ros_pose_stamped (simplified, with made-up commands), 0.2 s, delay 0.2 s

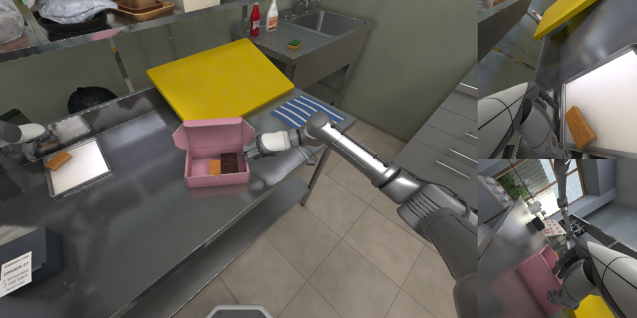R 632 -43 918, 23 57 -79, -32 81 50, 30, tips 15 28 134, 25 74 135, 7 73 136, -10 44 71. L 659 702 921, 13 31 -94, -93 36 -1, 57, tips 10 0 133, 16 -101 135, 7 -47 80, -11 -44 71. Base. Head 0 49. Camera 134 3 1478, 66 0 -75, 0 -100 0
right_pose: {position: {x: 0.6316, y: -0.0426, z: 0.9182}, orientation: {x: -0.123, y: 0.937, z: 0.286, w: 0.160}}
right_gripper: {position: 0.0296}
right_thumb: {thumb_x: 0.0148, thumb_y: 0.0277, thumb_z: 0.1341}
right_index: {index_x: 0.0255, index_y: 0.0736, index_z: 0.1351}
right_middle: {middle_x: 0.0070, middle_y: 0.0734, middle_z: 0.1356}
right_ring: {ring_x: -0.0104, ring_y: 0.0435, ring_z: 0.0710}
left_pose: {position: {x: 0.6594, y: 0.7019, z: 0.9210}, orientation: {x: -0.558, y: 0.812, z: 0.093, w: 0.141}}
left_gripper: {position: 0.0574}
left_thumb: {thumb_x: 0.0104, thumb_y: -0.0003, thumb_z: 0.1334}
left_index: {index_x: 0.0159, index_y: -0.1010, index_z: 0.1351}
left_middle: {middle_x: 0.0066, middle_y: -0.0468, middle_z: 0.0800}
left_ring: {ring_x: -0.0105, ring_y: -0.0435, ring_z: 0.0710}
base: {forward: 0.0000, left: 0.0000, turn_left: 0.000}
head: {pan: 0.001, tilt: 0.850}

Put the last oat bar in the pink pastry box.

right_pose: {position: {x: 0.6313, y: -0.0432, z: 0.9145}, orientation: {x: -0.123, y: 0.938, z: 0.283, w: 0.160}}
right_gripper: {position: 0.0278}
right_thumb: {thumb_x: 0.0144, thumb_y: 0.0281, thumb_z: 0.1342}
right_index: {index_x: 0.0256, index_y: 0.0700, index_z: 0.1354}
right_middle: {middle_x: 0.0069, middle_y: 0.0732, middle_z: 0.1356}
right_ring: {ring_x: -0.0104, ring_y: 0.0435, ring_z: 0.0711}
left_pose: {position: {x: 0.6585, y: 0.6986, z: 0.9110}, orientation: {x: -0.565, y: 0.807, z: 0.100, w: 0.143}}
left_gripper: {position: 0.0575}
left_thumb: {thumb_x: 0.0100, thumb_y: -0.0006, thumb_z: 0.1333}
left_index: {index_x: 0.0159, index_y: -0.1011, index_z: 0.1351}
left_middle: {middle_x: 0.0066, middle_y: -0.0468, middle_z: 0.0801}
left_ring: {ring_x: -0.0105, ring_y: -0.0431, ring_z: 0.0706}
head: {pan: 0.004, tilt: 0.850}
